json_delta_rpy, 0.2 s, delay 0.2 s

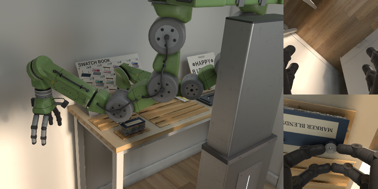R 450 134 51, 7 1 -100, -21 98 0, 16, tips 18 -16 131, 18 17 131, -18 7 131, -18 -7 130. L 381 510 144, 0 0 -100, -72 69 0, 126, tips 18 72 147, 18 -72 147, -18 -71 147, -18 71 147. Base. Camera -583 791 711, 74 -55 -39, -59 -81 4

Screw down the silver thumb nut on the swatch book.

{"right": {"grip": 0.20, "thumb": {"thumb_x": 0.0, "thumb_y": -2.8, "thumb_z": 0.9}, "index": {"index_x": 0.0, "index_y": 0.2, "index_z": -0.4}, "middle": {"middle_x": 0.0, "middle_y": 8.5, "middle_z": 0.2}, "ring": {"ring_x": 0.0, "ring_y": -6.9, "ring_z": 0.8}}}
